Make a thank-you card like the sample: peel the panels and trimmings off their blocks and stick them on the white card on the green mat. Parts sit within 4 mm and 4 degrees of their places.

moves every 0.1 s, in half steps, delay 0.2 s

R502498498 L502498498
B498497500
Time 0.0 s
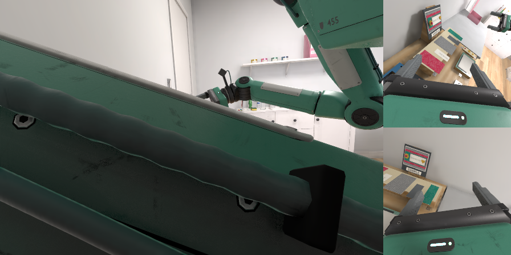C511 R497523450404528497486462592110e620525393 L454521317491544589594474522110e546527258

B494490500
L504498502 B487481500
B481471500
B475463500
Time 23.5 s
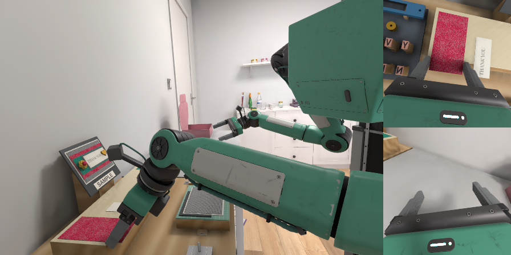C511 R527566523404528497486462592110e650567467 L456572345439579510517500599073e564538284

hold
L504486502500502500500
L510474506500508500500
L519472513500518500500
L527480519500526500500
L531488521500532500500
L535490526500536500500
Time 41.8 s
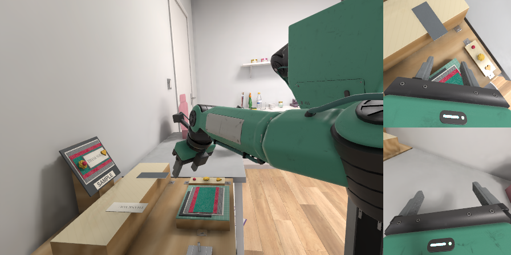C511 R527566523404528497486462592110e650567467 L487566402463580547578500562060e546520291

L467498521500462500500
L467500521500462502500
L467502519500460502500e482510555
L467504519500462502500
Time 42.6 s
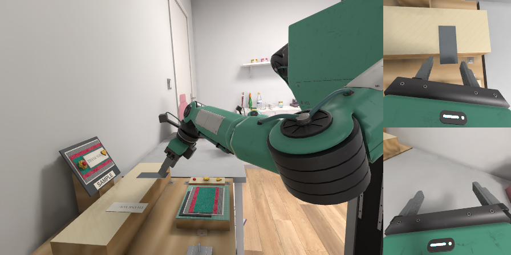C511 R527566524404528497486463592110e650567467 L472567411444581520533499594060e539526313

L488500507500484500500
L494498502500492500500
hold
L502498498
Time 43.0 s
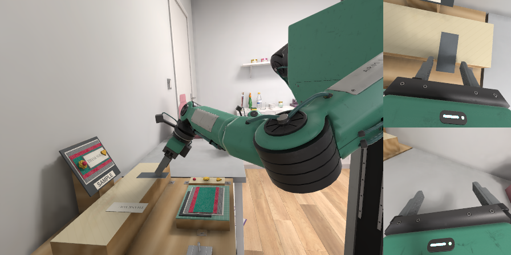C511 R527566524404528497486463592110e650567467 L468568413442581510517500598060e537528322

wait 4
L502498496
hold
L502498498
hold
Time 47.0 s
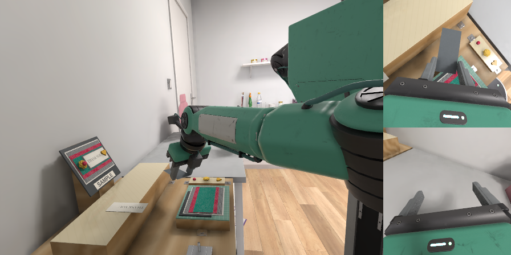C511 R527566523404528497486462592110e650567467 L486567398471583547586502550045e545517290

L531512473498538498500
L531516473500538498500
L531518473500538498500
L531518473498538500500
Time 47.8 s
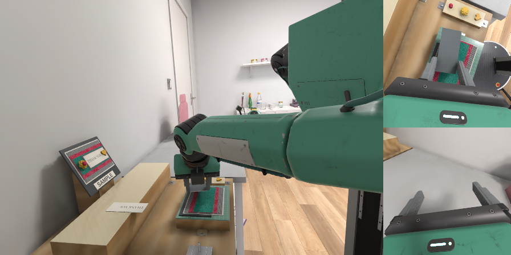C511 R527566523404528497486462592110e651567467 L499574386502585553600501496045e551517281

L512518491500512500500
L506518496
hold
hold
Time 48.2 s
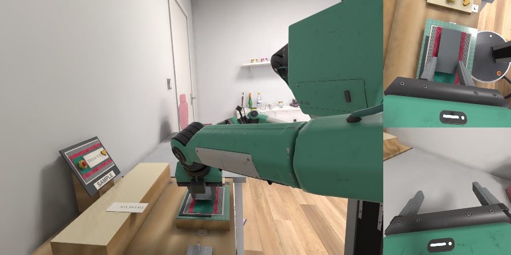C511 R527566523404528497486462592110e650567467 L502578384509585552599500484045e552518281

L500498500
hold
hold
hold
L502498502
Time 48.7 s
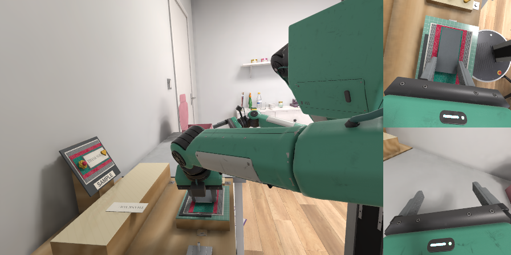C511 R527566523404528497486462592110e650567467 L502579383509585552599500483045e552519282

hold
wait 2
L502498500500500500508
hold
hold
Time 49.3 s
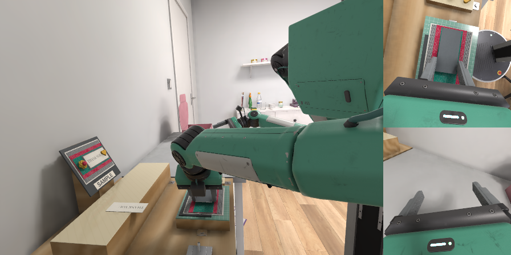C511 R527566523404528497486462592110e650567467 L502579384509585552599500483046e552519282

hold
L506494502
L510484506
L521482515
L539490528e496492502
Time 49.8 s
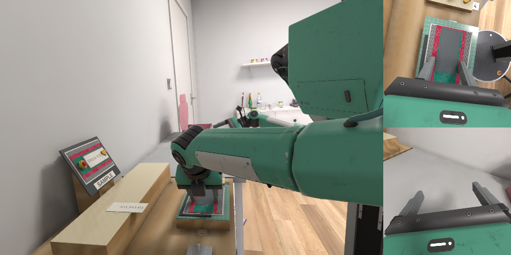C511 R527566523404528497486462592110e650567467 L503579384509585552599500483053e552518282

L545500532
L535506530
L521512519
L510512508
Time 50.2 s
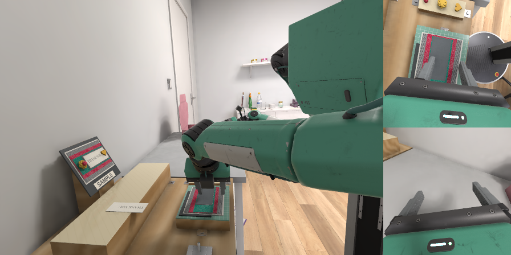C511 R528566523404528497486462592110e650567467 L508577389509585552599500483053e551517282

L504510502
L502504500
hold
hold
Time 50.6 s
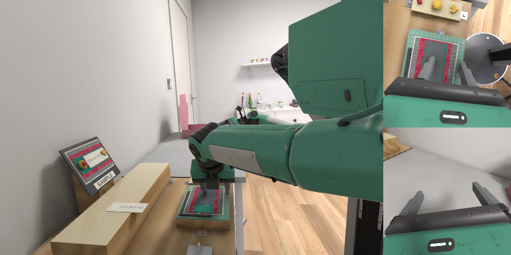C511 R527566523404528497486462592110e650567467 L511580392509585552599500483053e551519283

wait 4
L502504500
hold
hold
L498488498498498500500
L492474496500494500500
L480468491500484500500
L473472487502474500500
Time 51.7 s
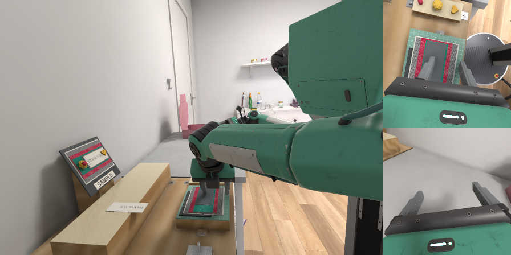C511 R527566523404528497486462592110e650567467 L511578391508585552599500485053e551519283

L465478484502468502500
L461480484502466502500
L459480482502464502500
L457480480502462502500
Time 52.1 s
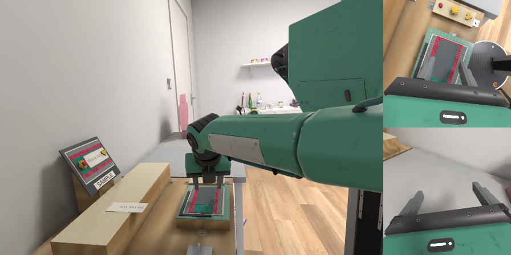C511 R528566523404528497486462592110e650567467 L503572388495584554600501507053e552516280

L457480480502462502500
L457480480502462502500
L457482480502462502500
L457484480502460502500
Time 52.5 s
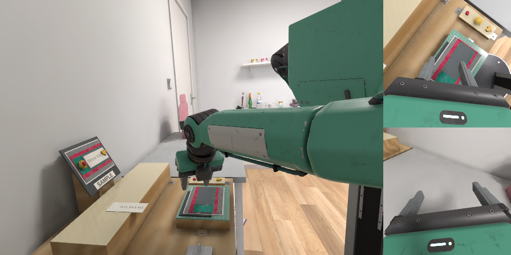C511 R527566523404528497486462592110e650567467 L495569384482584552595501531053e553515278

L457486480502460502500
L457488478502462502500
L457490478502462502500
L459494478502462502500
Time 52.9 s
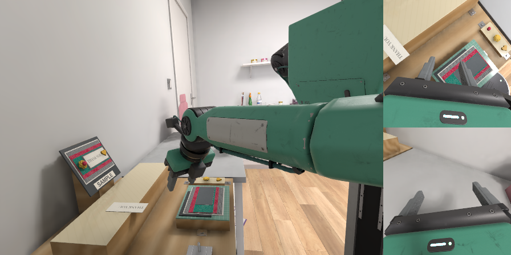C511 R527566523404528497486462592110e650567467 L485566380467582546582502557053e554515277

L459496478500462502500e494504508
L459498478502462502500
L457500478502462502500
L459504476502462502500
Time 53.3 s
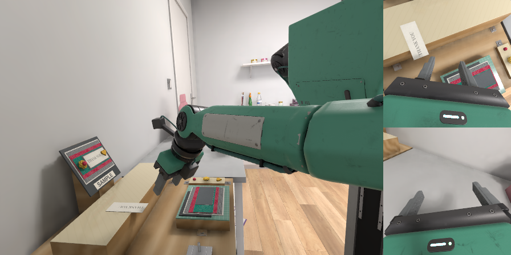C511 R527566523404528497486462592110e650567467 L475565374453581534561501580053e553516279

L459502476500462502500
L461502476500462502500
L463502480502464502500
L467504480502468502500
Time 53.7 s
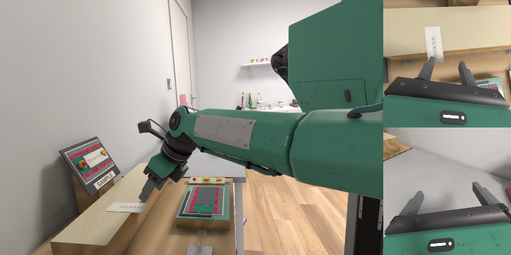C511 R527566523404528497486462592110e651567467 L467566370445581523539501592053e552519282

L477502485500476502500
L484500489500484502500
L494498494500492502500
hold
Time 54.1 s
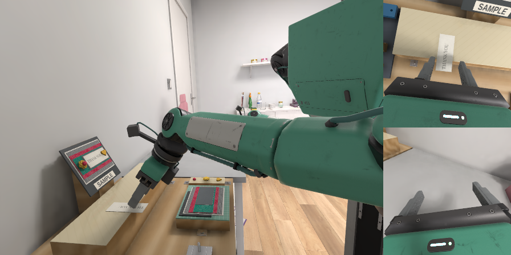C511 R527566523404528497486462592110e651567467 L460567366441580512519500598053e550522287

L502498500
hold
L502500500
L504512498
L504522498
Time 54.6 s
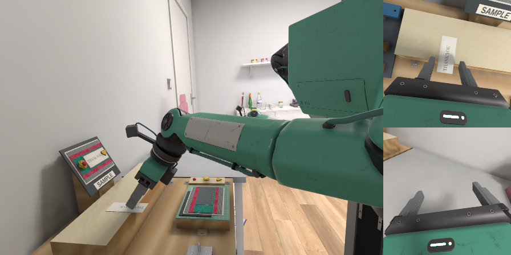C511 R527566523404528497486462592110e650567467 L459567366440580510517500599053e549522287

L504524498
L502518500
hold
L502502500502498500500
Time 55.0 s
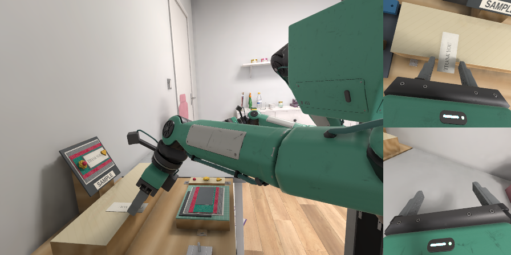C511 R527566523404528497486462592110e650567467 L460571365440580510517500598053e550524287

L502498498
L502498498500500500490
hold
hold
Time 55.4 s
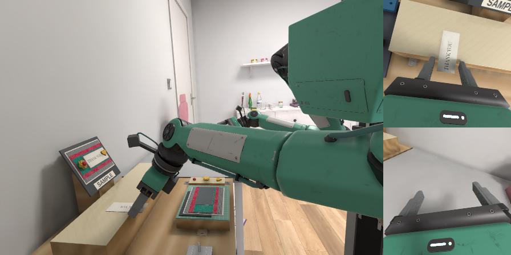C511 R527566523404528497486462592110e650567467 L460572365440580510516499599053e551525288

hold
L502498500500500500495
hold
hold
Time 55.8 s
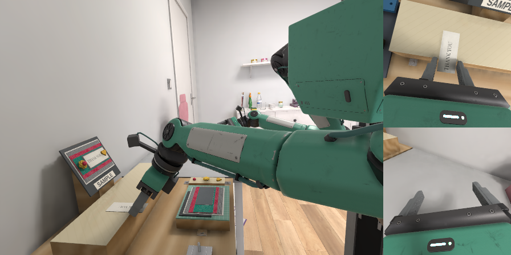C511 R527566523404528497486462592110e650567467 L460572365440580510517500599040e551525288

hold
L504486502500504500500e496486496
L508474504500508500500
L518474507500518500500
L528482511498526500500
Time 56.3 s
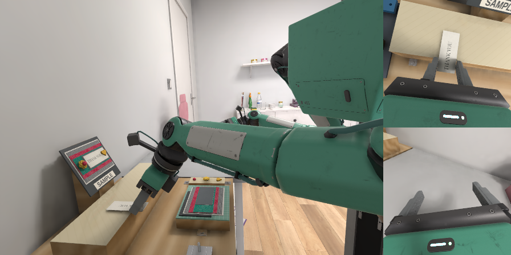C511 R527566523404528497486462592110e650567467 L460570366441580512519500598040e550522287

L531486513498532500500
L533488518498536498500
L535492518498538498500
L535494518498538498500
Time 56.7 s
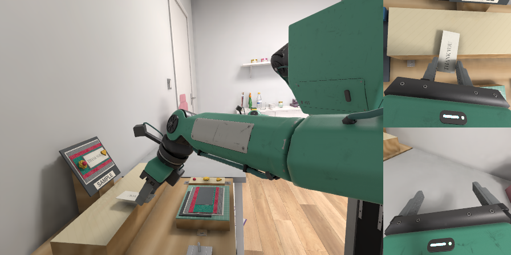C511 R528566523404528497486462592110e650567467 L465567368444580522538501593040e552520283

L537498518500538498500
L537498518500538498500
L537500516498538498500e503482486
L535500516498536500500e500482490
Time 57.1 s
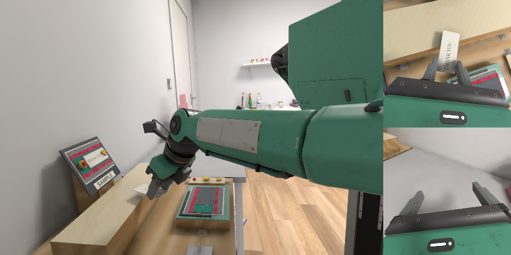C511 R527566523404528497486462592110e650567467 L473566372453581535562501579040e553517279

L537500516498536500500
L537500516498538498500
L537502516498538498500
L537504516498538498500
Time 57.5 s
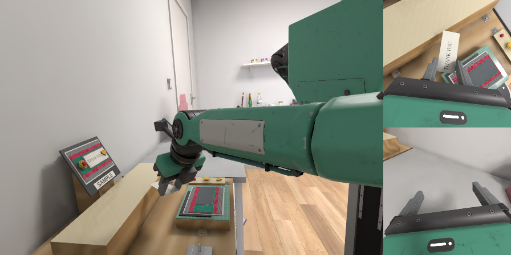C511 R527566523404528497486462592110e650567467 L480567376465582545581502559040e554514277

L539506516498538498500
L539508516500538498500
L539512514500536498500
L537514514498536498500
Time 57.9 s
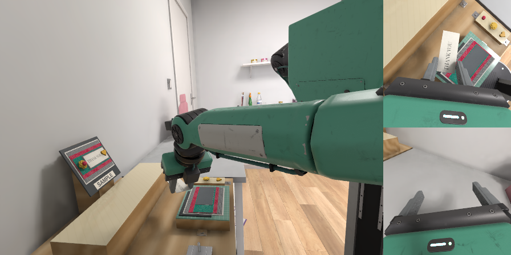C511 R527566523404528497486462592110e650567467 L488568379479583552594502534040e554513277

L537516514498538498500
L538518512498538498500
L536518510498534500500
L532516509498530500500
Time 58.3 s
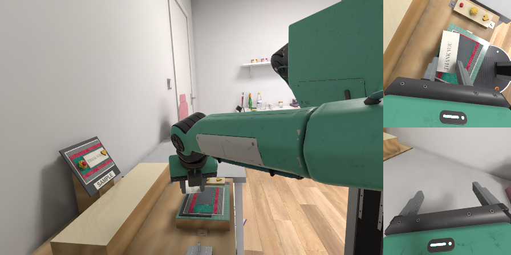C511 R527566523404528497486462592110e650567467 L495572382495584554600501508040e553514278

L528516509498526500500
L522518507500520500500
L514518503500512498500
L506518500
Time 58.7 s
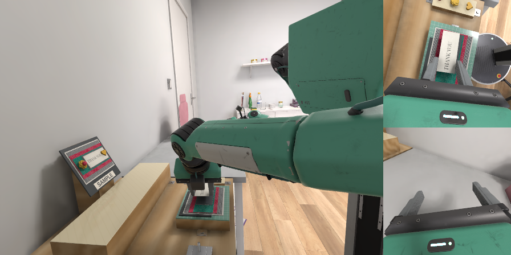C511 R527566523404528497486462592110e650567467 L501576384507585553599501486040e552516281

L502510500
hold
hold
L502498500500500502508
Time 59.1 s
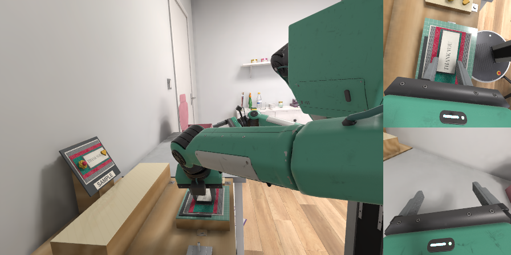C511 R527566523404528497486462592110e650567467 L502579384509584553599500483040e552518282

hold
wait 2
L502496500
L506488504
L514482509
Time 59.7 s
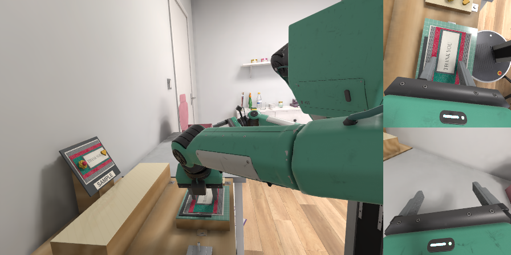C511 R527566523404528497486462592110e650567467 L502579384509585553599500483048e552518282

L527486519e494490500
L541494530
L537504530
L527510523
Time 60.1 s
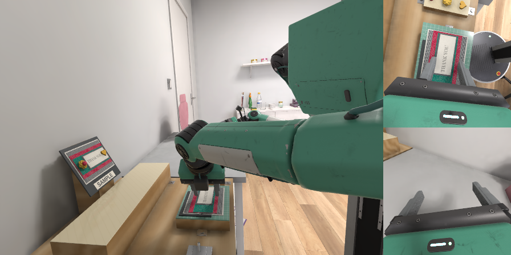C511 R527566523404528497486462592110e650567467 L505576387509585553599500483048e551517282

L513512515
L506512504
hold
hold
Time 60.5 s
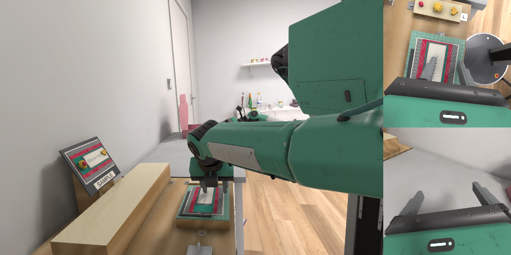C511 R528566523404528497486462592110e650567467 L510578392509585553599500483048e551518283

hold
L500500500
hold
L502502500
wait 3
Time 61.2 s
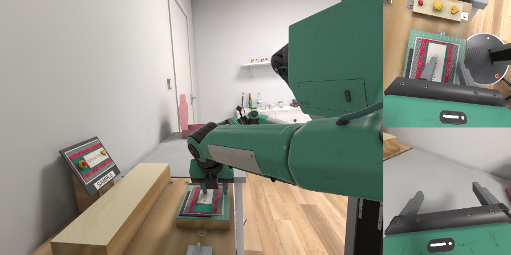C511 R528566523404528497486462592110e650567467 L510579392509585553599501483047e551519283

L502502500
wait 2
L502488500
L502472506500500498497
L496468534
L495474562500500500496
L492486586
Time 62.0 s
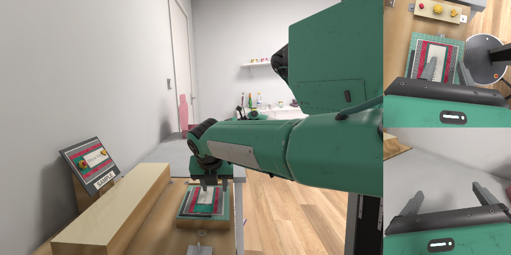C511 R527566523404528497486462592110e650567467 L510576393509584553599500483044e550518283

L492492596500500500497
L492498600
L492504598
L492516586502500502500
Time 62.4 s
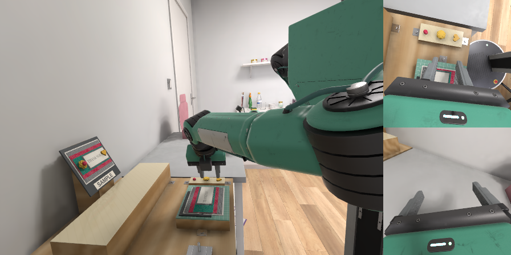C511 R527566524404528497486462592110e650567467 L508574411510584553599499483040e542518296

L493524570
L496526548
L499522530
L501512514
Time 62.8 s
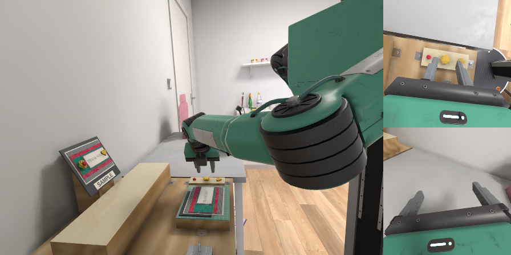C511 R527566524404528497486463592110e650567467 L506578428510584553598500483040e536521313

hold
hold
hold
hold
hold
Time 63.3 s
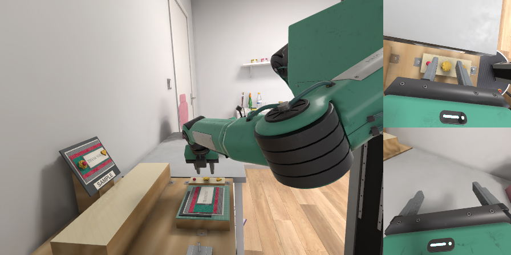C511 R527566524404528497486462592110e651567467 L506580431509584553599500483040e536523317

L500498496
hold
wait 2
L504514498
L506528498502498500500
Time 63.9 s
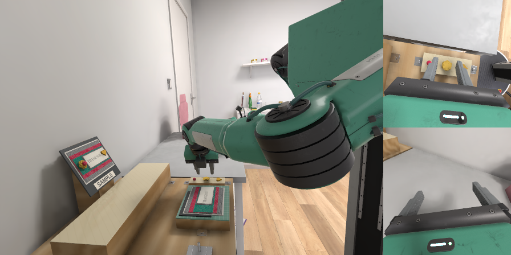C511 R527566524404528497486463592110e651567467 L506580431509584553599500483040e536523317

L506530498
L502520498
L502510498
hold
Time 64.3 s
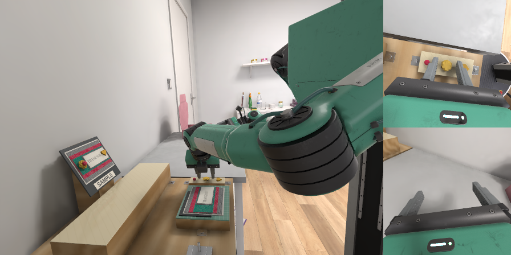C511 R527566524404528497486463592110e650567467 L506585431509584554599500484040e537526317

hold
L502498498
L502496498498500498483
L502494500
L502494500500500500500
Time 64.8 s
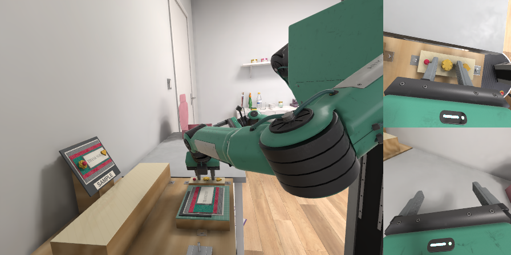C511 R527566524404528497486463592110e650567467 L506586431508584554599501484040e537526317

hold
L502498498
hold
hold
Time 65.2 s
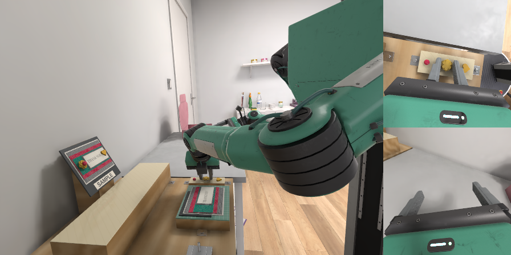C511 R527566524404528497486462592110e650567467 L506585431509584554599500484026e537526317

L502480496
L500460490
L499444476
L498442458
L495458430
